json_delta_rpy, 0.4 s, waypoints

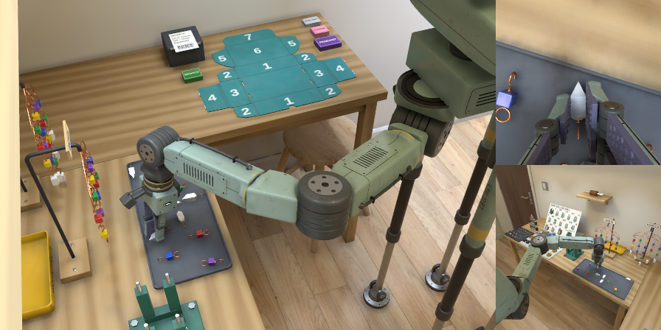R 826 -76 28, 20 6 -98, 30 -96 0, 13. Base. Camera 813 715 983, -19 -68 -71, -95 30 -4

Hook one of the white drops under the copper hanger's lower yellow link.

{"arm": {"position": {"x": 1.8, "y": 2.2, "z": 23.2}, "rotation": {"roll": 0.0, "pitch": 0.0, "yaw": 3.4}, "grip": 0.09}, "base": {"forward": -0.2, "left": 0.1, "turn_left": 0.0}}
